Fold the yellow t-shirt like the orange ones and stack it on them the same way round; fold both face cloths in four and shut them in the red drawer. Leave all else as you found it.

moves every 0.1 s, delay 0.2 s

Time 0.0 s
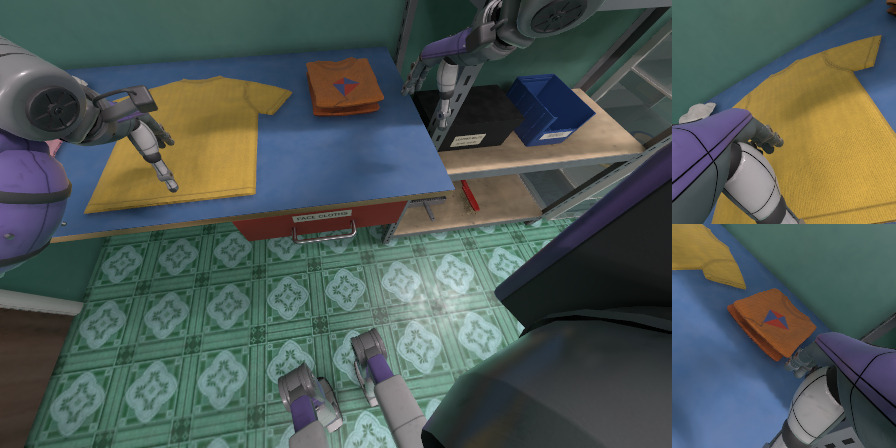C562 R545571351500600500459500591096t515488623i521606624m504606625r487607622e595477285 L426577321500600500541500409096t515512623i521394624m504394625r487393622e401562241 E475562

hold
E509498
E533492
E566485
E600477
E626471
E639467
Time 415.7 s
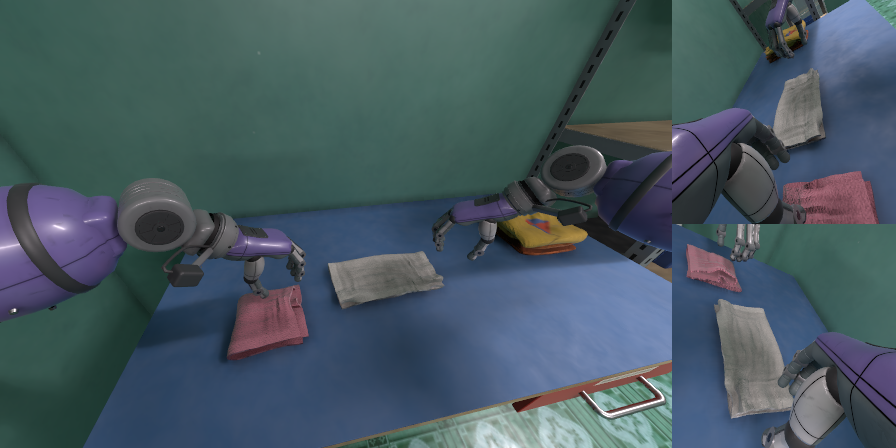C536 R566585340495600499409496542047t515515625i521578625m504578626r487579622e621536266 L474584317506600503418507443050t515485624i521421625m504420625r487420622e395537254 E483536

R492507504501485502500 L481499493501511499500
R492508504501486502500 L481500493501510499500t500502500i500499500r500499500
R492509504501486501500 L482499493501510499500
R493510503500485501500 L482499493500511500500i500499500m500499500r500499500
R493511503500485502500 L482499493500511500500
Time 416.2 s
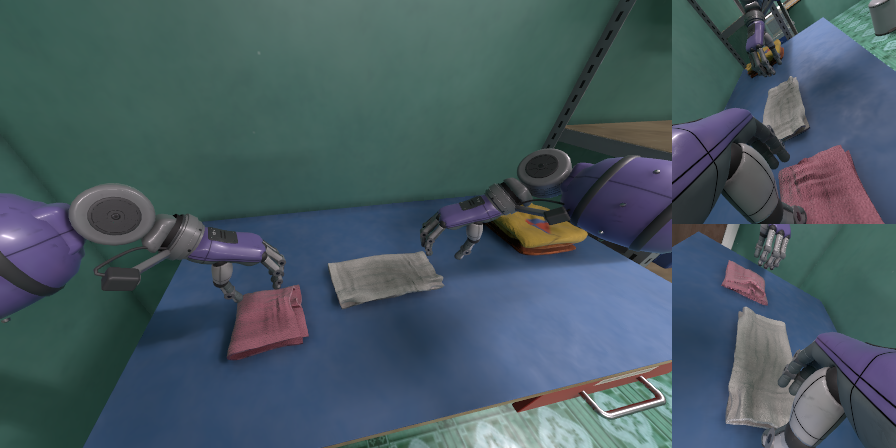C536 R561589343492600500402492516048t515515624i521578625m504578626r487579622e616542274 L464584313509600503409509460053t515487624i521420625m504419625r487419622e391540247 E483536

R493512503501486502500 L482499493500510499500r500499500
R494511503501487502500e489506514 L483500494500509499500e495500492
R495509503501489501500 L485500495501508499500
R497506502501492501500 L490499496500506500500
R498505501500494500500 L493500497500504500500
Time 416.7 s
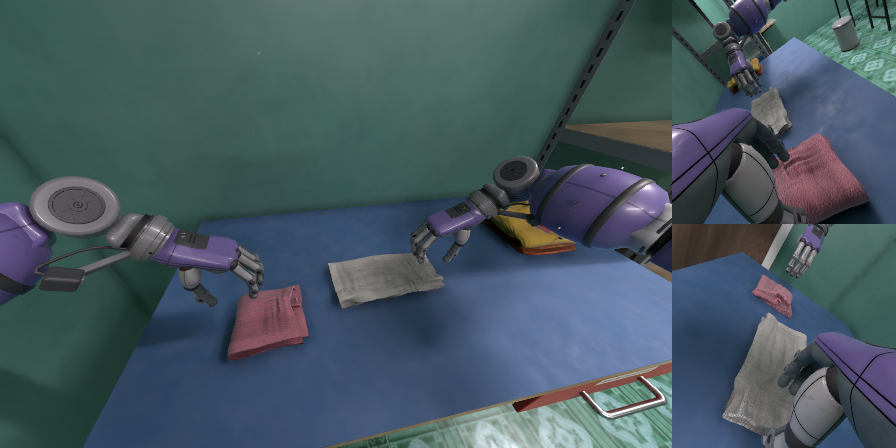C536 R558594344489599498401489491048t515515624i521578625m504578626r487579622e610546282 L455583310510599502403511477054t515488624i522419625m504419625r487418622e389541243 E483536

R499503500500497500500 L496500499500502500500
hold
R500500500
hold
hold
R500502500
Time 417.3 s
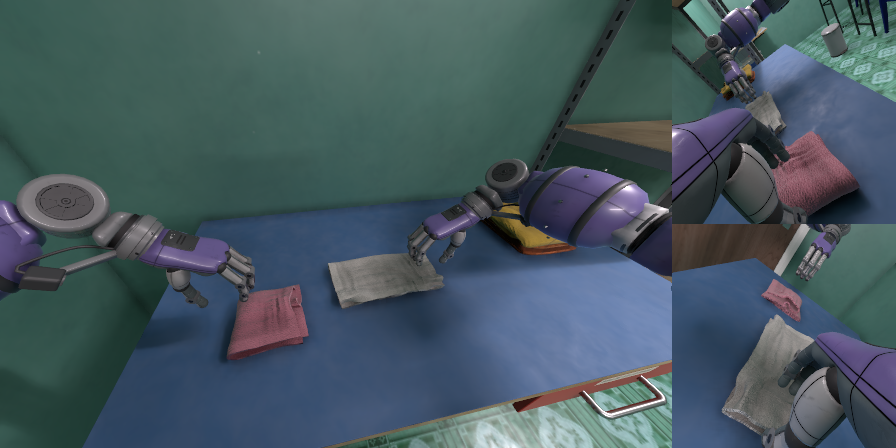C536 R557595344489599498402489485048t515515624i521578625m504578626r487579622e609547284 L453583309511599502402511481054t515488624i522419625m504419625r487418622e389541243 E483536

R500504500
R501507501
R501508501
R500509501
R500510500
R501510500
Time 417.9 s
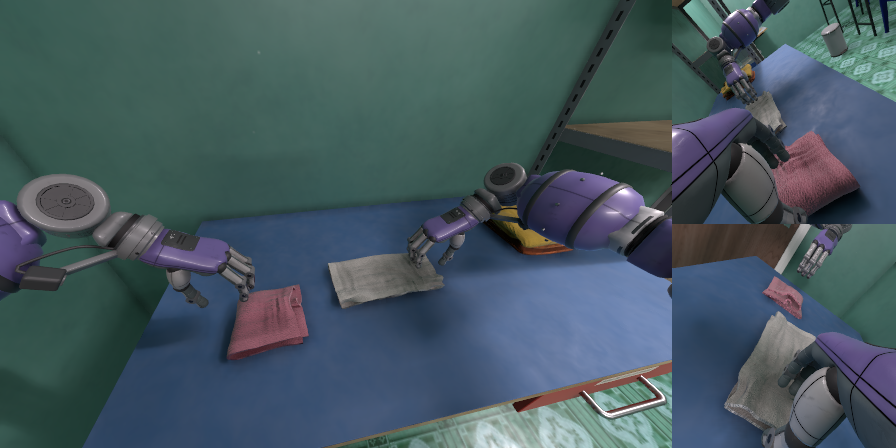C536 R557598345489599498402489485048t515515624i521578625m504578626r487579622e608548284 L453583309510599502402511481054t515488624i522419625m504419625r487418622e389541243 E483536

R501509501
R500507501
R500505501
R500503500
hold
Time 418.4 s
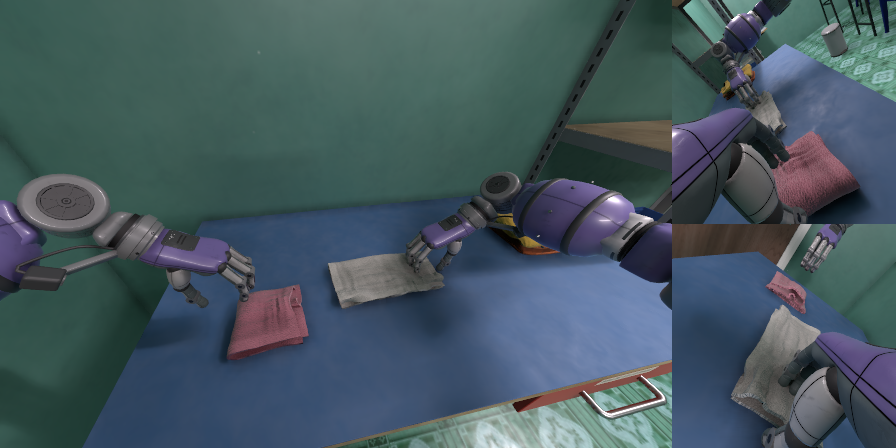C536 R558603345489599498402488485048t515515624i521578625m504578625r487579622e608549284 L453583309510599502402511481054t515488624i522419625m504419625r487418622e389541243 E483536

Rm500501500
hold
Rt499502500i500498500m500499500r500498500
R500503500500500502500t500505500m500498500r500494500
R499503500499500503500t500509499i499495499m500497499
R499503500499500503500t500515498i499493499m500496499r500496500
R498504499499499503500t500510499r500497500
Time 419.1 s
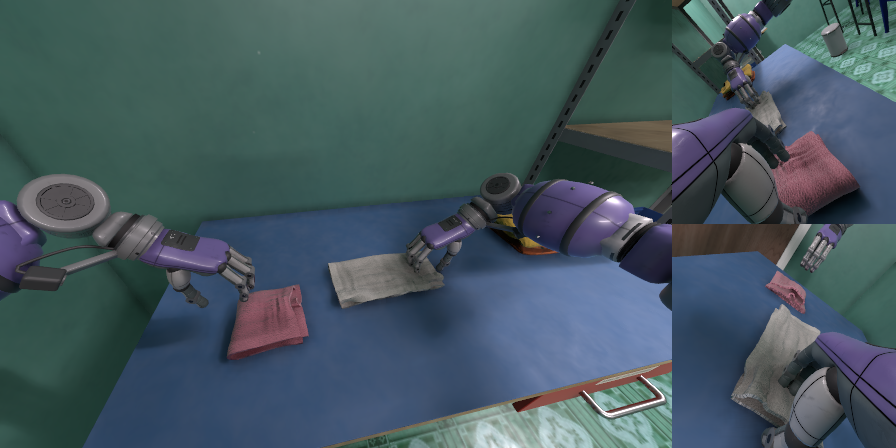C536 R557603345487599498402487485040t515520624i521575625m504576625r487573622e608550284 L453583309510599502402511481054t515488624i522419625m504419625r487418622e389541243 E483536

Rt501510499i500494500m500496500r500497500
R498502499500500503500t501508499i500494500m500495500r500496500
R498502500499500503500t501508499i500494499m500495500r500496500
R499502500499500503500t500506499i500494499m500495500r500495500
R499502500499500503500t500505499i500494499m500495500r500495500
